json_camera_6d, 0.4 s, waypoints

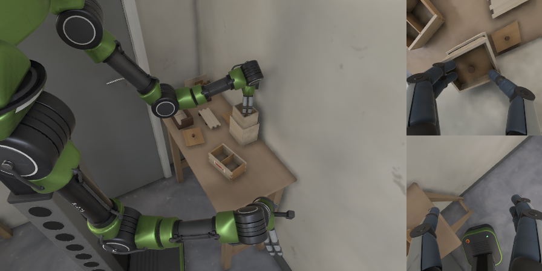R 226 290 858, 45 58 68, -13 79 -59, 126, tips 0 -75 146, 12 74 147, -12 74 147. L 194 -131 1235, 4 69 72, 8 -72 69, 57, tips 0 35 146, 12 -41 147, -12 -39 146. Base. Camera 1005, -4 -68 -73
{"right": {"position": [0.226, 0.290, 0.858], "rotation": [0.882, -0.183, -0.433, -0.127, 0.795, -0.594], "gripper": 0.126, "thumb": [0.000, -0.075, 0.146], "index": [0.012, 0.074, 0.147], "middle": [-0.012, 0.074, 0.147]}, "left": {"position": [0.194, -0.131, 1.235], "rotation": [-0.996, -0.036, 0.083, 0.083, -0.723, 0.685], "gripper": 0.057, "thumb": [0.000, 0.035, 0.146], "index": [0.012, -0.041, 0.147], "middle": [-0.012, -0.039, 0.146]}, "base": [0.000, 0.000, 0.000]}

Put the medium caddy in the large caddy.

{"right": {"position": [0.226, 0.290, 0.858], "rotation": [0.882, -0.184, -0.434, -0.126, 0.794, -0.594], "gripper": 0.126, "thumb": [0.000, -0.075, 0.146], "index": [0.012, 0.074, 0.147], "middle": [-0.012, 0.074, 0.147]}, "left": {"position": [0.196, -0.091, 1.277], "rotation": [-0.996, -0.034, 0.085, 0.083, -0.723, 0.685], "gripper": 0.126, "thumb": [0.000, 0.075, 0.140], "index": [0.012, -0.070, 0.143], "middle": [-0.012, -0.084, 0.136]}, "base": [0.000, 0.000, 0.000]}
